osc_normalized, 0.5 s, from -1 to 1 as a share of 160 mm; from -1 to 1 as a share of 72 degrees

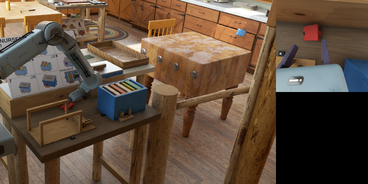R 616 139 68, -8 62 -78, 96 25 10, 71. Base. Camera -177 -1152 852, 63 65 -43, 75 -65 10

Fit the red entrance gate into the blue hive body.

[0.010, -0.012, -0.023, 0.001, 0.083, -0.112, -0.98, 0.000, 0.000, 0.000]
